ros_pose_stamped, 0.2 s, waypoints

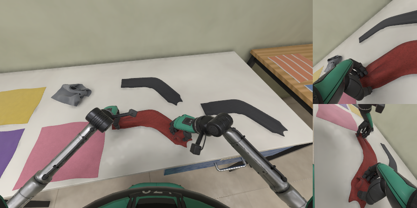R 347 -100 819, -1 0 -100, 64 77 -1, 38, tips 15 19 125, 21 72 125, 3 72 125, -13 75 122, -29 76 110. L 414 185 818, 0 0 -100, -97 -25 0, 37, tips 15 -20 125, 22 -71 126, 4 -73 125, -14 -75 123, -28 -76 110. Base. Head 0 49. Camera 103 0 1359, 61 0 -79, 0 -100 0
right_pose: {position: {x: 0.3465, y: -0.1000, z: 0.8190}, orientation: {x: -0.337, y: -0.941, z: 0.003, w: 0.003}}
right_gripper: {position: 0.0382}
right_thumb: {thumb_x: 0.0151, thumb_y: 0.0191, thumb_z: 0.1246}
right_index: {index_x: 0.0207, index_y: 0.0722, index_z: 0.1254}
right_middle: {middle_x: 0.0033, middle_y: 0.0725, middle_z: 0.1255}
right_ring: {ring_x: -0.0129, ring_y: 0.0747, ring_z: 0.1223}
right_little: {little_x: -0.0286, little_y: 0.0761, little_z: 0.1102}
left_pose: {position: {x: 0.4135, y: 0.1850, z: 0.8180}, orientation: {x: 0.791, y: -0.612, z: 0.000, w: 0.002}}
left_gripper: {position: 0.0369}
left_thumb: {thumb_x: 0.0149, thumb_y: -0.0199, thumb_z: 0.1246}
left_index: {index_x: 0.0219, index_y: -0.0707, index_z: 0.1258}
left_middle: {middle_x: 0.0044, middle_y: -0.0729, middle_z: 0.1252}
left_ring: {ring_x: -0.0135, ring_y: -0.0746, ring_z: 0.1227}
left_little: {little_x: -0.0282, little_y: -0.0765, little_z: 0.1100}
base: {forward: 0.0000, left: 0.0000, turn_left: 0.000}
head: {pan: 0.001, tilt: 0.850}

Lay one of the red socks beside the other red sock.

right_pose: {position: {x: 0.3449, y: -0.1014, z: 0.8176}, orientation: {x: -0.337, y: -0.941, z: 0.003, w: 0.004}}
right_gripper: {position: 0.0545}
right_thumb: {thumb_x: 0.0151, thumb_y: 0.0154, thumb_z: 0.1246}
right_index: {index_x: 0.0208, index_y: 0.0856, index_z: 0.1238}
right_middle: {middle_x: 0.0053, middle_y: 0.0847, middle_z: 0.1244}
right_ring: {ring_x: -0.0125, ring_y: 0.0776, ring_z: 0.1217}
right_little: {little_x: -0.0278, little_y: 0.0792, little_z: 0.1096}
left_pose: {position: {x: 0.4137, y: 0.1854, z: 0.8165}, orientation: {x: 0.791, y: -0.612, z: -0.001, w: 0.003}}
left_gripper: {position: 0.0550}
left_thumb: {thumb_x: 0.0149, thumb_y: -0.0150, thumb_z: 0.1245}
left_index: {index_x: 0.0193, index_y: -0.0856, index_z: 0.1235}
left_middle: {middle_x: 0.0030, middle_y: -0.0844, middle_z: 0.1242}
left_ring: {ring_x: -0.0126, ring_y: -0.0781, ring_z: 0.1212}
left_little: {little_x: -0.0276, little_y: -0.0797, little_z: 0.1093}
